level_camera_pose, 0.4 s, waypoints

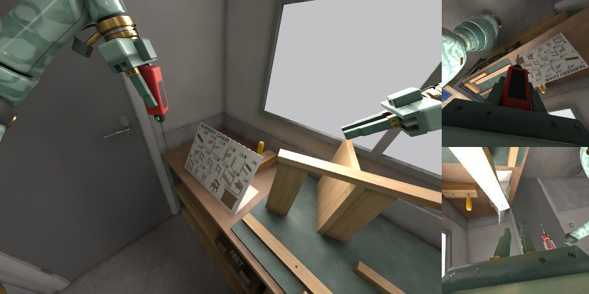R 309 181 306, -71 63 30, -46 -11 -88, 20. L -163 122 368, 28 96 -2, 7 0 100, 42. Base. Head 16 37. Camera 649, 0 60 80, 100 0 0
R577545326429563530454489412020 L459530342528596498507500600042 B500500500 E500500

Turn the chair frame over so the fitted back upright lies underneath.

R577545327429563530454489412020 L459530342528596498507500600032 B499498517
